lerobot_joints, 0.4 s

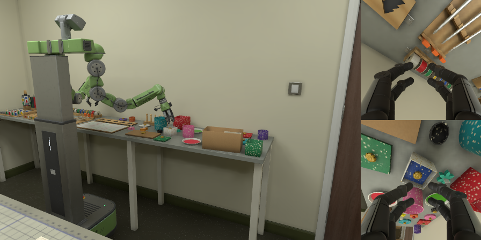R joints 40 -1 47 68 132 116 77, 457 -562 114, 16 -34 -93, 93 38 2, 30, tips 19 -23 147, 18 23 147, -18 22 146, -18 -23 146. L joints 17 18 27 76 126 125 69, 605 400 149, 27 26 -93, -69 73 0, 30, tips 18 23 147, 18 -23 146, -18 -23 146, -18 23 146. Torso joints 747. Base. Camera -1168 -1456 544, 87 44 -22, 45 -89 0
{"right_j1.pos": 39.9, "right_j2.pos": -1.0, "right_j3.pos": 47.4, "right_j4.pos": 68.1, "right_j5.pos": 132.3, "right_j6.pos": 115.9, "right_j7.pos": 77.3, "right_grip.pos": 24, "right_thumb_x.pos": 18.7, "right_thumb_y.pos": -23.0, "right_thumb_z.pos": 146.7, "right_index_x.pos": 18.4, "right_index_y.pos": 22.9, "right_index_z.pos": 146.8, "right_middle_x.pos": -18.4, "right_middle_y.pos": 22.5, "right_middle_z.pos": 146.3, "right_ring_x.pos": -18.4, "right_ring_y.pos": -22.7, "right_ring_z.pos": 146.2, "left_j1.pos": 16.9, "left_j2.pos": 17.6, "left_j3.pos": 26.7, "left_j4.pos": 76.3, "left_j5.pos": 126.0, "left_j6.pos": 125.3, "left_j7.pos": 68.9, "left_grip.pos": 24, "left_thumb_x.pos": 18.0, "left_thumb_y.pos": 23.0, "left_thumb_z.pos": 146.8, "left_index_x.pos": 18.4, "left_index_y.pos": -23.3, "left_index_z.pos": 146.4, "left_middle_x.pos": -18.4, "left_middle_y.pos": -22.8, "left_middle_z.pos": 146.3, "left_ring_x.pos": -18.4, "left_ring_y.pos": 22.9, "left_ring_z.pos": 146.3, "t1.pos": 747.1, "forward.pos": 0.0, "left.pos": 0.0, "turn_left.pos": 0.0}

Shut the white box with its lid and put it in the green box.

{"right_j1.pos": 30.5, "right_j2.pos": -8.9, "right_j3.pos": 54.1, "right_j4.pos": 74.2, "right_j5.pos": 132.8, "right_j6.pos": 121.8, "right_j7.pos": 62.4, "right_grip.pos": 24, "right_thumb_x.pos": 18.8, "right_thumb_y.pos": -23.1, "right_thumb_z.pos": 146.7, "right_index_x.pos": 18.4, "right_index_y.pos": 22.7, "right_index_z.pos": 146.8, "right_middle_x.pos": -18.4, "right_middle_y.pos": 22.1, "right_middle_z.pos": 146.2, "right_ring_x.pos": -18.4, "right_ring_y.pos": -22.5, "right_ring_z.pos": 146.2, "left_j1.pos": 16.9, "left_j2.pos": 17.6, "left_j3.pos": 26.7, "left_j4.pos": 76.3, "left_j5.pos": 126.0, "left_j6.pos": 125.3, "left_j7.pos": 68.9, "left_grip.pos": 24, "left_thumb_x.pos": 18.0, "left_thumb_y.pos": 23.0, "left_thumb_z.pos": 146.8, "left_index_x.pos": 18.4, "left_index_y.pos": -23.4, "left_index_z.pos": 146.3, "left_middle_x.pos": -18.4, "left_middle_y.pos": -23.1, "left_middle_z.pos": 146.3, "left_ring_x.pos": -18.4, "left_ring_y.pos": 23.2, "left_ring_z.pos": 146.4, "t1.pos": 747.0, "forward.pos": 0.0, "left.pos": 0.0, "turn_left.pos": 0.0}
